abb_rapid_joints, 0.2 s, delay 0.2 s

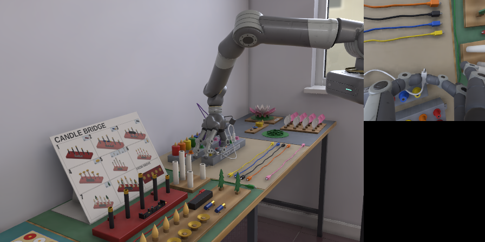R joints 9 78 -47 87 -82 -76 75, 516 -314 58, 5 27 -96, 78 60 21, 7, tips 0 -17 157, 30 95 176, 0 13 160, -30 94 176. Torso joints 916. Base. Camera 798 1182 570, -9 -97 -23, -99 10 -4
MoveAbsJ [9.1,78.3,-46.9,87.2,-82.0,-75.7,75.1], vmax, fine, tool0;
g_MoveTo 7.2;
Set_thumb [0.0,-17.3,157.0];
Set_index [30.3,95.1,175.9];
Set_middle [0.0,13.3,159.6];
Set_ring [-30.3,94.1,175.9];
Set_torso [916.0];
Set_base [0.0,0.0,0.0];

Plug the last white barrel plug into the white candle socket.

MoveAbsJ [9.4,79.4,-46.4,86.3,-81.5,-74.8,74.9], vmax, fine, tool0;
g_MoveTo 0.0;
Set_thumb [0.0,-13.4,155.1];
Set_index [30.3,94.7,176.1];
Set_middle [0.0,6.5,156.5];
Set_ring [-30.3,94.2,175.8];
